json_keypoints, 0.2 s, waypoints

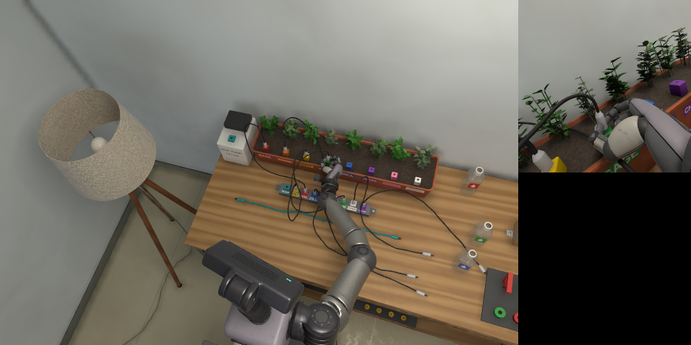R 712 2 918, 67 69 -29, 72 -69 1, 0, tips 22 34 88, 16 51 92, 5 37 53, -8 36 47. Base. Camera -73 -231 2460, 38 27 -89, 33 -93 -15
{"arm": {"points": [632.6, -81.2, 951.9, 705.3, 8.4, 917.5, 719.7, -5.4, 917.7], "thumb": [22.2, 33.6, 88.3], "index": [15.6, 51.0, 92.0], "middle": [5.3, 37.4, 53.0], "ring": [-8.4, 35.8, 47.1]}, "base": [0.0, 0.0, 0.000]}

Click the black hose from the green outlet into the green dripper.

{"arm": {"points": [629.7, -79.9, 937.8, 701.3, 10.3, 902.6, 715.8, -3.5, 902.5], "thumb": [19.1, 55.3, 70.4], "index": [21.6, 23.0, 69.2], "middle": [5.3, 37.4, 53.1]}}
